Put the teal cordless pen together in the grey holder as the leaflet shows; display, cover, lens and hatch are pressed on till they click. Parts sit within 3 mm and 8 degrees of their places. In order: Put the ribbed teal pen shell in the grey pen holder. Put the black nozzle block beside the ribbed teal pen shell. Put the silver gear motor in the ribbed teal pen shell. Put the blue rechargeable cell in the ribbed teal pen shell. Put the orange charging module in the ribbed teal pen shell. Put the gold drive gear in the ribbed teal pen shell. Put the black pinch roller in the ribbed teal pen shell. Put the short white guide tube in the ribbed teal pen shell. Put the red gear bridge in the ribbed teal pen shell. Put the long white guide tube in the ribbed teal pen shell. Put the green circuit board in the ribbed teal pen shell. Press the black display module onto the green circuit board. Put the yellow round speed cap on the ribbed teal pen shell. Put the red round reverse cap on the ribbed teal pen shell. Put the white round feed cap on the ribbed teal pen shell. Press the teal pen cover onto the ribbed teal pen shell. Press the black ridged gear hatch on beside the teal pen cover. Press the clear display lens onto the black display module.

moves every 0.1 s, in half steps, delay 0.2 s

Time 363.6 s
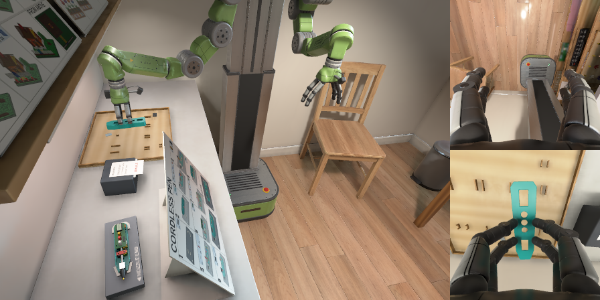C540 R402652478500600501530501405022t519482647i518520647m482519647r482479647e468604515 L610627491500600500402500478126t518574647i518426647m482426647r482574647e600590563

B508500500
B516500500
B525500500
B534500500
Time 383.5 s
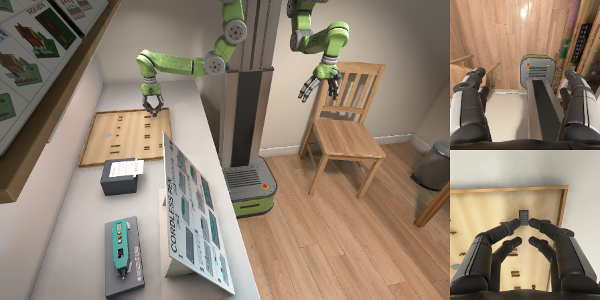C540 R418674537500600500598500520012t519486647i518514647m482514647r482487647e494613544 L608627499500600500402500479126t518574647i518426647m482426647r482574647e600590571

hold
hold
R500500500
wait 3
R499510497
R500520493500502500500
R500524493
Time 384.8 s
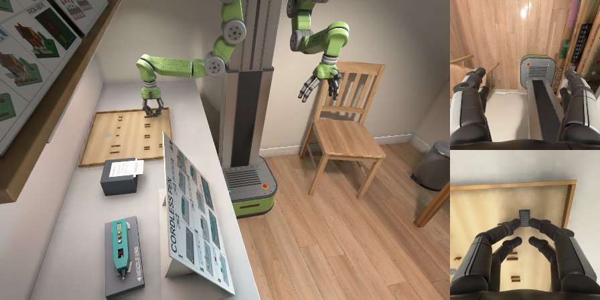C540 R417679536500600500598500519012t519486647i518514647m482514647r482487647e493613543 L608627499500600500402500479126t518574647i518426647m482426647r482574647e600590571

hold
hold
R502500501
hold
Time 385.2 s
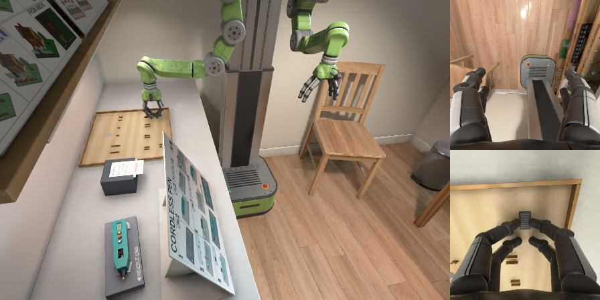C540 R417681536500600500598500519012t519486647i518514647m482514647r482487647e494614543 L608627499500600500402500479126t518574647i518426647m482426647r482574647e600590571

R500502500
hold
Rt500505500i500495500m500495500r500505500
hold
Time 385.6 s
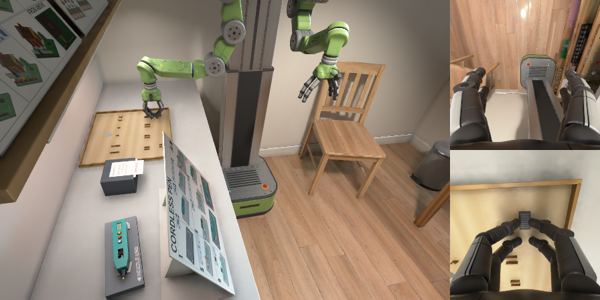C540 R417681536500600500598500519012t519486646i518514647m482514647r482487647e494614543 L608627499500600500402500479126t518574647i518426647m482426647r482574647e600590571

Rt500499500m500495500r500505500
R502504501t500498500i500494500m500494500r500506500
Ri500493499m500495500r500505500
Ri500493500m500496500
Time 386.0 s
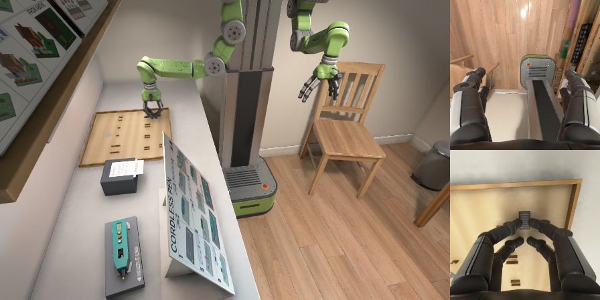C540 R417681535500600500598500519008t519488647i518513647m482510647r482491647e493614543 L609627499500600500402500479126t518574647i518426647m482426647r482574647e600590571

R499502502t500503499i500496498m500497498r500503498
Rt500507498i500491496m500491496r500509496
Rt500508497i500490495m500490495r500510495
hold
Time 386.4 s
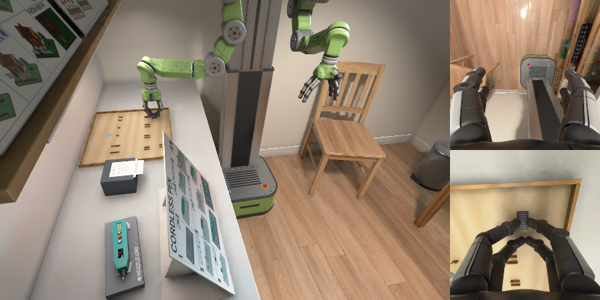C540 R417681536500600500598500519007t519486647i518509648m482507647r482493647e494614543 L609627499500600500402500479126t518574647i518426647m482426647r482574647e600590571

hold
hold
R502488501
R502472501
R500450500
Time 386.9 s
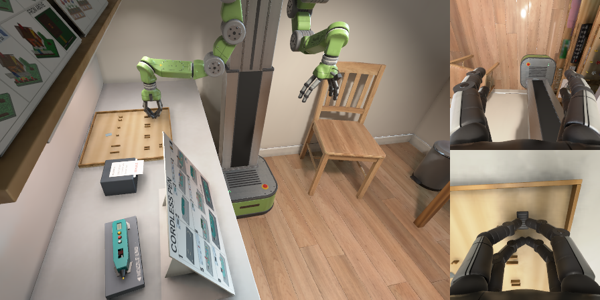C540 R417681536500600500598500519004t519488646i518508647m482506647r482494647e493614543 L609627499500600500402500479126t518574647i518426647m482426647r482574647e600590571

R501434498500498500500
R501418491500496500500
R500408478
R499416448499496497500
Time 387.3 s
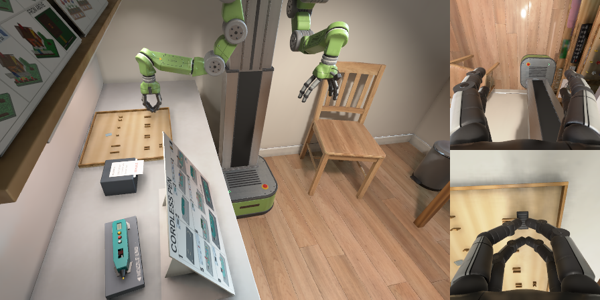C540 R417672535500600500598500519004t519488646i518508647m482506647r482494647e494612543 L608627499500600500402500479126t518574647i518426647m482426647r482574647e600590571

R499434417499496497500
R499460398499496497500
R498478390500496500500
R498490385500496500500
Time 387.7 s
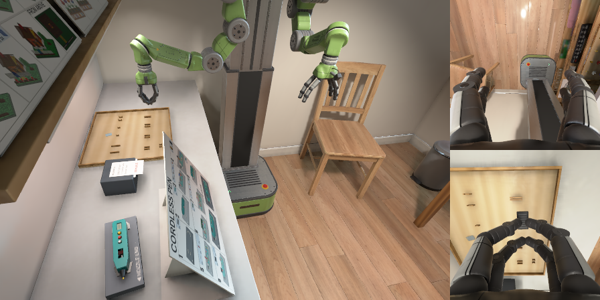C540 R417654523500600500597500522004t519488646i518508647m482506647r482494647e490608541 L609627499500600500402500479126t518574647i518426647m482426647r482574647e600590571

R499496384498496499500
R498498385498496499500
R498498385497494501500
R500498386
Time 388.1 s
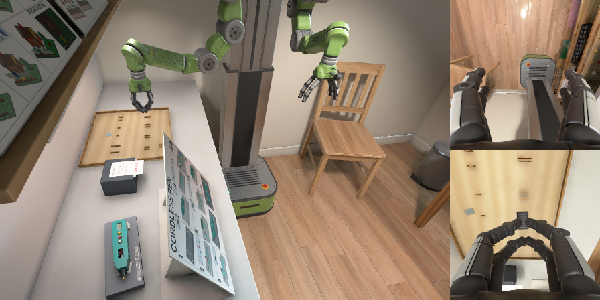C540 R416652498500600501597499525004t519488646i518508647m482506647r482494647e483607534 L608627499500600500402500479126t518574647i518426647m482426647r482574647e600590571

R500498386497496501500
R500498386497496501500
R498496385497496501500
R499496391497496501500
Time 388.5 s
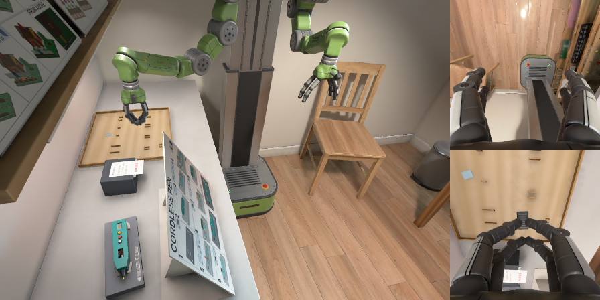C540 R416652474500600501596499529004t519488646i518508647m482506647r482494647e476604523 L608627499500600500402500479126t518574647i518426647m482426647r482574647e600590571

R499496398497496501500
R499498412
R498496424497498501500
R499496437
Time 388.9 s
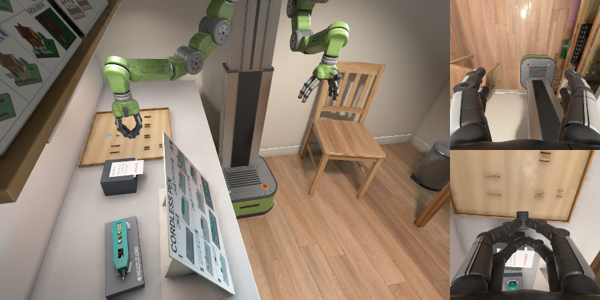C540 R415652451501600501595499531004t519488646i518508647m482506647r482494647e469597508 L608627499500600500402500479126t518574647i518426647m482426647r482574647e600590571

R500496450498498503500
R501498474
hold
R502498501
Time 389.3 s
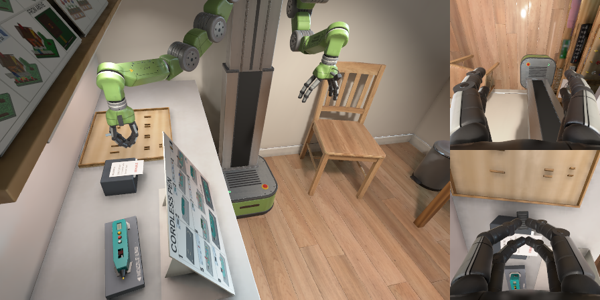C540 R415652439500600501595499532004t519488646i518508647m482506647r482494647e465590498 L608627499500600500402500479126t518574647i518426647m482426647r482574647e600590571

hold
hold
hold
B504500500
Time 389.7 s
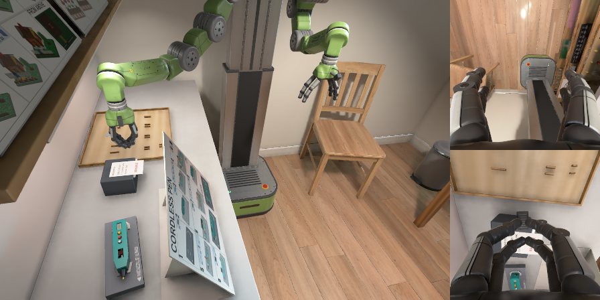C540 R415652438500600500595500533004t519488646i518508647m482506647r482494647e465590497 L608627499500600500402500479126t518574647i518426647m482426647r482574647e600590571

B510500500
B517500500
B524500500
B531500500
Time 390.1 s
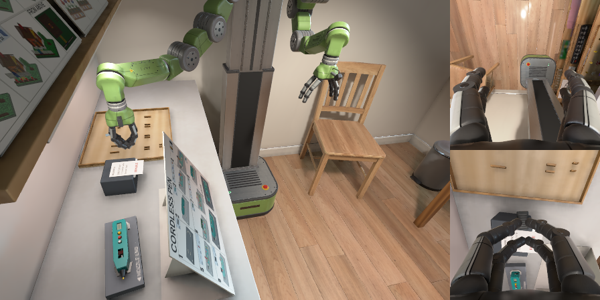C540 R416652436500600500595500533004t519488646i518508647m482506647r482494647e465590495 L609627497500600500402500479126t518574647i518426647m482426647r482574647e600590569

B537500500
B542499500
B547499500
R502498501 B551500500
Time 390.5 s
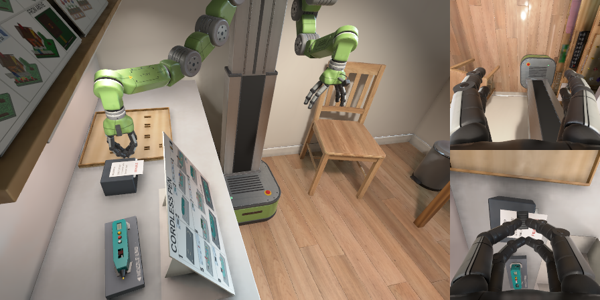C540 R418652424500600500595500533004t519488646i518508647m482506647r482494647e468590483 L611627485500600500402500479126t518574647i518426647m482426647r482574647e603590557

B554500500
B557500500
B559499500
B560499500
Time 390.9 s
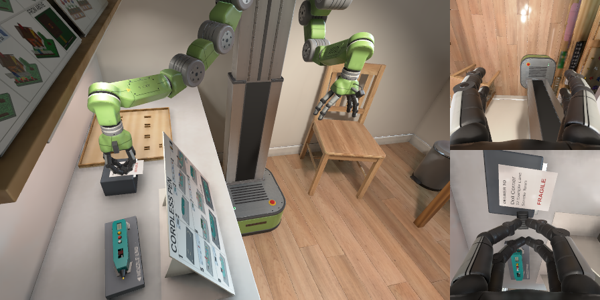C540 R423652400500600500595500533004t519488646i518508647m482506647r482494647e472590463 L616627461500600500402500479126t518574647i518426647m482426647r482574647e607590536

B559500500
B558500499
B557499499
B554499500
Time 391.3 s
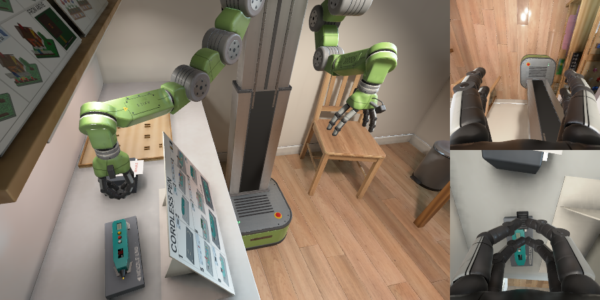C540 R428652378500600500595500533004t519488646i518508647m482506647r482494647e477590438 L621627439500600500402500479126t518574647i518426647m482426647r482574647e612590512

B550500500
B546500500
B541500500
B535500500
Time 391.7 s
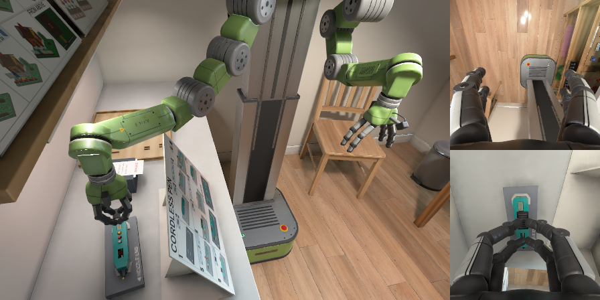C540 R433652354500600500595500532004t519488646i518508647m482506647r482494647e482590416 L626627414500600500402500479126t518574647i518426647m482426647r482574647e617590489

B529500500
B522500500
B515500500
B508500500
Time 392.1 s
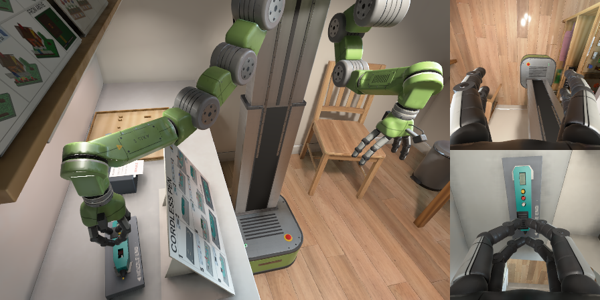C540 R436652340500600500595500532004t519488646i518508647m482506647r482494647e485590401 L629627400500600500402500479126t518574647i518426647m482426647r482574647e620590474

hold
hold
hold
hold
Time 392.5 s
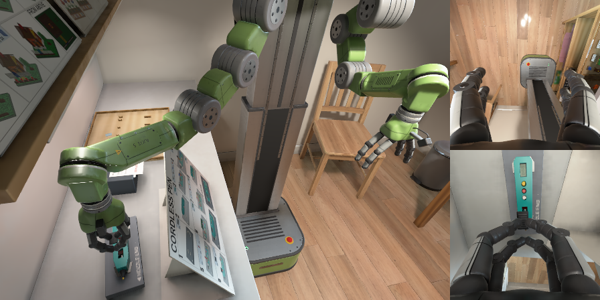C540 R437652337500600500595500532004t519488646i518508647m482506647r482494647e486590397 L630627398500600500402500479126t518574647i518426647m482426647r482574647e621590470

hold
R506524499
R508548498500498500500
R507558500
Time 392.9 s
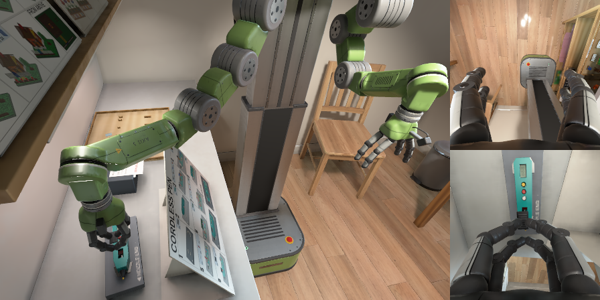C540 R437652337500600500595500532004t519488646i518508647m482506647r482494647e486590396 L630627398500600500402500479126t518574647i518426647m482426647r482574647e621590470

R504550501
R505542503
R503530502
R502516501
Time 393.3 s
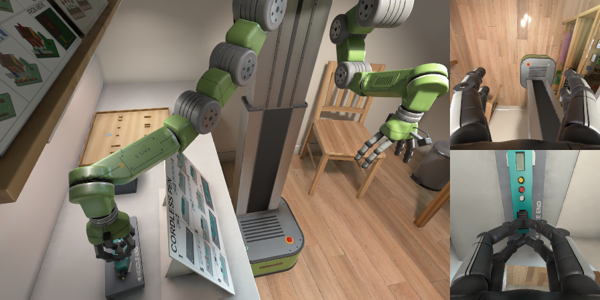C540 R438663336500600501594500533004t519488646i518508647m482506647r482494647e486591396 L630627398500600500402500479126t518574647i518426647m482426647r482574647e621590470

hold
R502496501
hold
hold
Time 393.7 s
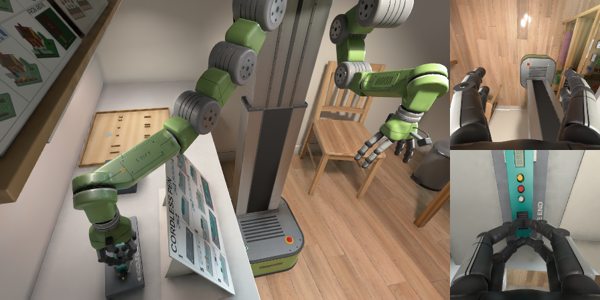C540 R438668336500600500594500533004t519488646i518508647m482506647r482494647e486591395 L630627398500600500402500479126t518574647i518426647m482426647r482574647e621590470

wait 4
R502496504
hold
hold
hold
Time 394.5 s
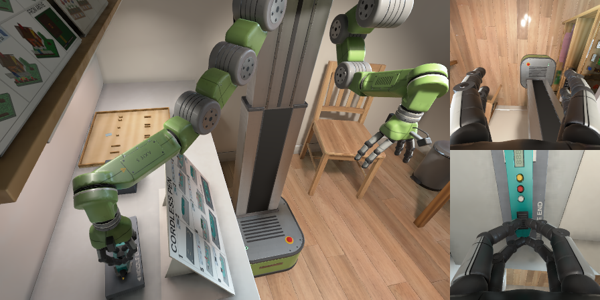C540 R438668336500600500594500533004t519488646i518508647m482506647r482494647e486591396 L630627398500600500402500479126t518574647i518426647m482426647r482574647e621590470

R501500503
R499504502498498499500
R499504502
R499504502
R501504503
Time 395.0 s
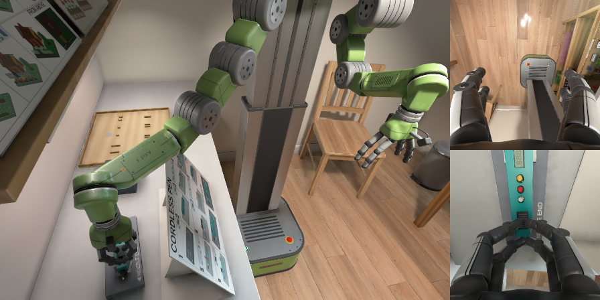C540 R438668337500600500594500534004t519488646i518508647m482506647r482494647e486591396 L630627398500600500402500479126t518574647i518426647m482426647r482574647e621590470

R502504504
R503502502
hold
hold
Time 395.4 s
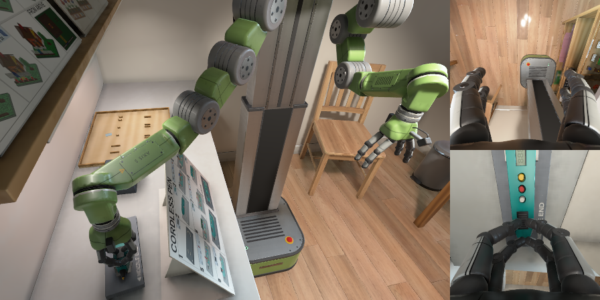C540 R438669336500600499594500534004t519488646i518508647m482506647r482494647e486591395 L630627398500600500402500479126t518574647i518426647m482426647r482574647e621590470

hold
hold
hold
hold
R502498501
hold
R502500501
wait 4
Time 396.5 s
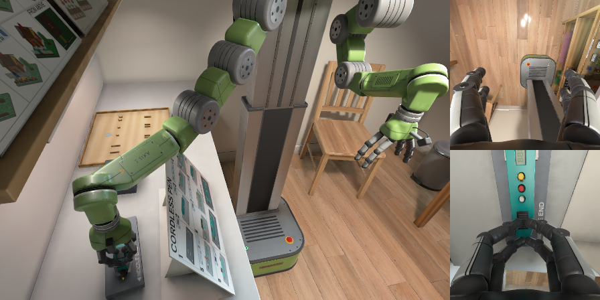C540 R438669336500600500594500534004t519488646i518508647m482506647r482494647e485590395 L630627398500600500402500479126t518574647i518426647m482426647r482574647e621590470

R502504504
R502508504
R502512504
R503514502
hold
R503514502
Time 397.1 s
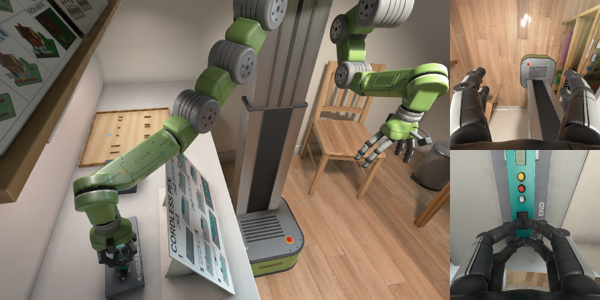C540 R438670336500600500594500534004t519488646i518508646m482506647r482494647e485590395 L630627398500600500402500479126t518574647i518426647m482426647r482574647e621590470

R503516502
hold
R502516504
hold
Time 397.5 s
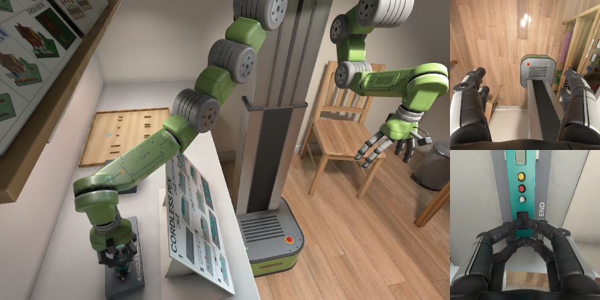C540 R438670336499600500594501534004t519488646i518509646m482506647r482494647e485590394 L630627398500600500402500479126t518574647i518426647m482426647r482574647e621590470

hold
R503510502
R503504502i500491497m500491496
R503502502t500504499i500494498m500494497r500506497
Rt500502500i500500499m500501499r500499499
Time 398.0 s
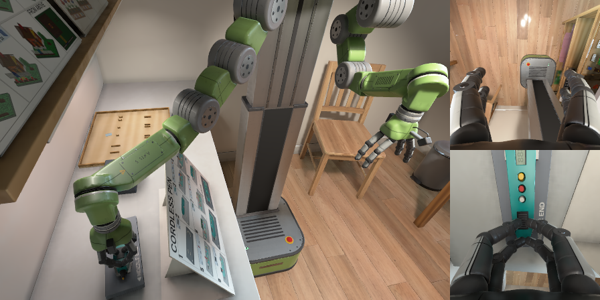C540 R438670336500600500594500534004t519488646i518508646m482506647r482494647e485590394 L630627398500600500402500479126t518574647i518426647m482426647r482574647e621590470

Rt500500501i500503500m500506500r500494500
Rt500499500i500504500r500494500
hold
hold
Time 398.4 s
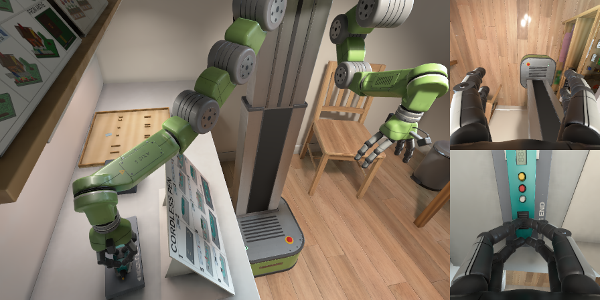C540 R438670336500600500594500534005t519489646i518509646m482508646r482492646e485590395 L630627398500600500402500479126t518574647i518426647m482426647r482574647e621590470

R502498504t499499501
R502492504
R501484503
R502480501
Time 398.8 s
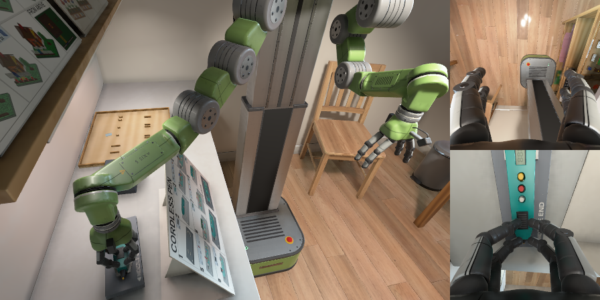C540 R438670336500600500594500534009t519488646i518512646m482512647r482488646e486590395 L630627398500600500402500479126t518574647i518426647m482426647r482574647e621590470

R503484502
hold
hold
hold
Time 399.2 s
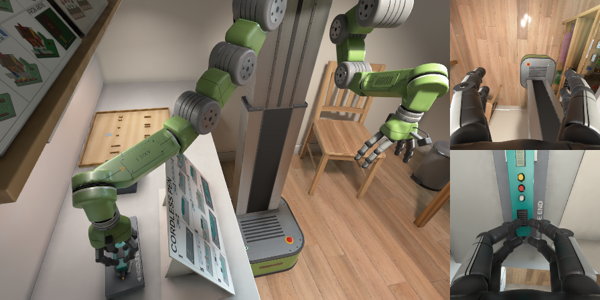C540 R438667336500600499594500534010t518487647i518513646m482512647r482488646e486591396 L630627398500600500402500479126t518574647i518426647m482426647r482574647e621590470

R496474507500502500500m500501500r500499500
R488452514498508499500
R466454535497522501500
R446470558496534499500
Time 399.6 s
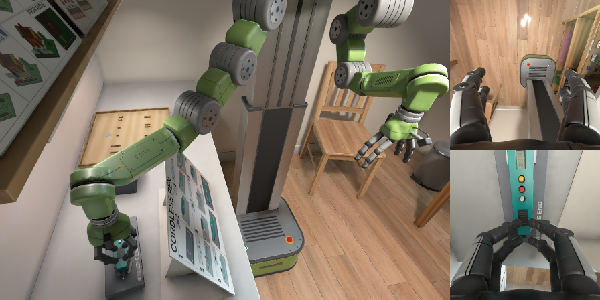C540 R437664337500600499594500533010t518487647i518513646m482512647r482488646e486591396 L630627398500600500402500479126t518574647i518426647m482426647r482574647e621590470

R429486573497542498500
R422494580497548498500
R422498583496548499500
R427498586494548501500
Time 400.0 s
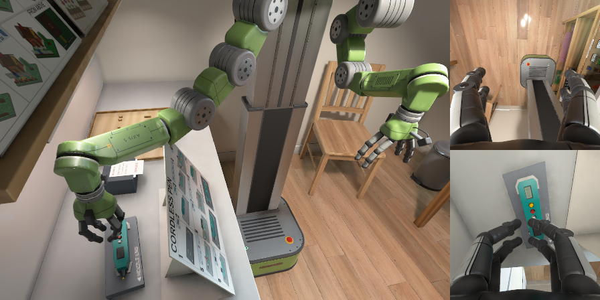C540 R425658349501600496600500508010t518487647i518513646m482513647r482487647e482592402 L630627398500600500402500479126t518574647i518426647m482426647r482574647e621590470

R432498589496548502500
R437498593496548502500
R441498595496548502500
R443498599496548502500
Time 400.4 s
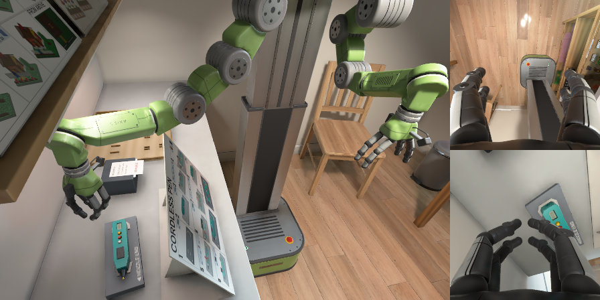C540 R409659367499600493596499472010t518487647i518513646m482513647r482487647e476593411 L630627398500600500402500479126t518574647i518426647m482426647r482574647e621590470

R449498601496548502500
R453500601497548505500
R458498597497546505500
R464498592498542503500
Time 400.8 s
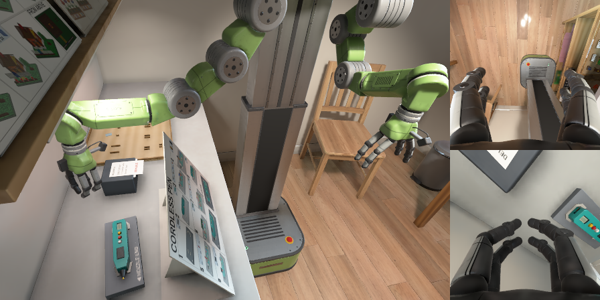C540 R398659385495599491583499444010t518487647i518513646m482513647r482487647e472595421 L630627398500600500402500479126t518574647i518426647m482426647r482574647e621590470

R471498582498538503500
R475498572499534504500
R478498560501528503500
R485500548499520502500
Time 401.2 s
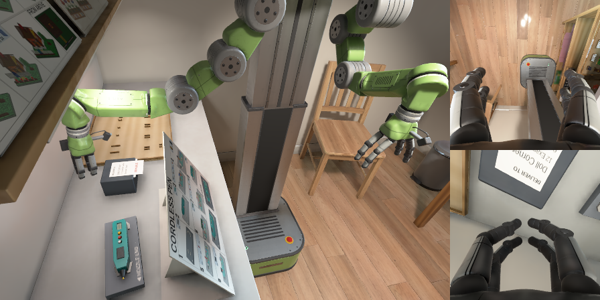C540 R390659404490599491561499421010t518487647i518513646m482513647r482487647e471596429 L630627398500600500402500479126t518574647i518426647m482426647r482574647e621590470

R492500526499512502500
hold
R502498501
hold
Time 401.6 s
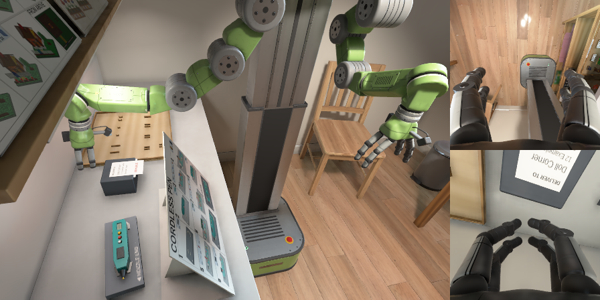C540 R386659414487599492547499412010t518487647i518513646m482513647r482487647e470596433 L630627398500600500402500479126t518574647i518426647m482426647r482574647e621590470

hold
hold
R503498499
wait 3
B498500500
B491500500
B481500501
